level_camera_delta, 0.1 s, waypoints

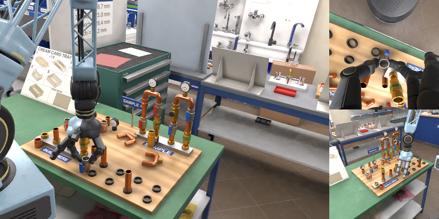R -231 641 889, 0 100 -1, -99 0 16, 21, tips 0 -24 174, 30 112 168, 0 21 176, -30 110 169. Base. Camera 718, 4 42 90, 100 -9 0

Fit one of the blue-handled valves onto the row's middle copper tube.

R486476497500500500485t500525490i500493505m500463482r500496502 B500500500
